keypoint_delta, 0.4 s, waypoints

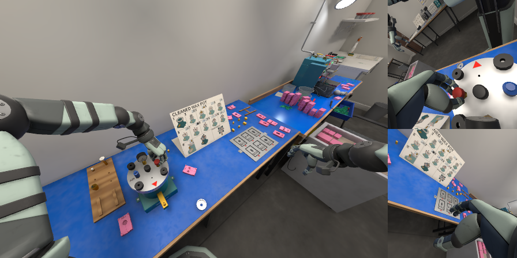R 393 424 273, 1 100 0, -9 0 100, 65, tips 13 1 105, 20 78 106, 6 78 106, -8 34 56. L -162 484 325, -17 99 0, -94 -16 32, 18, tips 14 -25 104, 20 -57 106, 3 -53 104, -8 -36 47. Base. Camera 1501, 0 68 74, 100 0 0

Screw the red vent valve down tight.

R500500500499500496500500505t500500500i500500500m500500500r500500499 L499502497494499496502501493t501502500i500498500m501498500r500501501 B500500500
